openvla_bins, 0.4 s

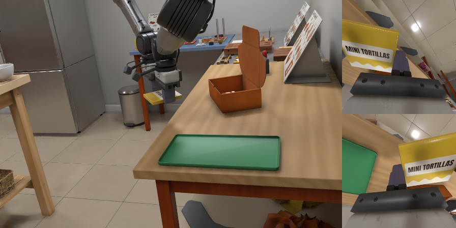R -6 -52 1155, 9 91 40, -36 -34 87, 0. L -54 -90 1268, 14 95 29, -34 -23 91, 0. Base. Camera 469, -12 -93 -35

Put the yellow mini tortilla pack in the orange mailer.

128 128 128 128 128 128 0 128 128 128 128 128 128 0 131 134 126
